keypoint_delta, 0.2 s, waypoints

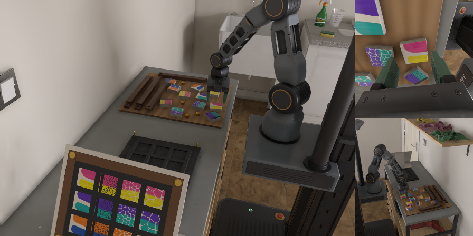R 201 675 1227, 0 100 0, 99 0 -11, 62. Base. Camera 737, 2 54 84, 100 -4 0

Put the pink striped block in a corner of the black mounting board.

R501522500501501500501501499 B500500500
